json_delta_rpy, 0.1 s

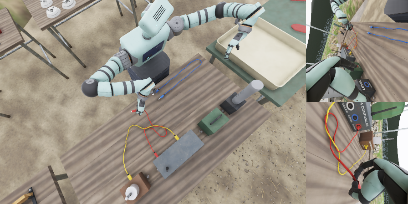R 421 -346 117, -33 -45 -83, 80 -59 0, 0, tips 15 30 90, 19 44 92, 6 38 53. L 549 298 251, 34 0 -94, 0 100 0, 81, tips 13 10 103, 18 -89 104, 3 -90 105. Base. Camera 736 -359 944, -33 15 -93, 61 78 -10

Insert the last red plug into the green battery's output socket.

{"right": {"position": {"x": 8.6, "y": 18.1, "z": -0.1}, "rotation": {"roll": 0.1, "pitch": -0.1, "yaw": 6.7}}}
